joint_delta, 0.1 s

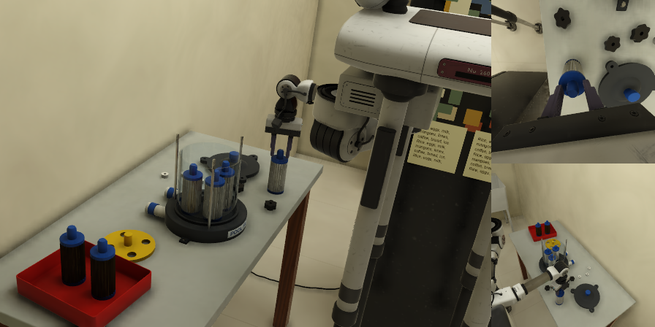R joints 115 85 -91 120 -95 91 -101, 485 -348 140, 0 -1 -100, 96 27 0, 38. Torso joints 667. Base. Camera -6 1224 880, 32 -84 -43, -91 -40 9

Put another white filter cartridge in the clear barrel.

R500500499500499499500462
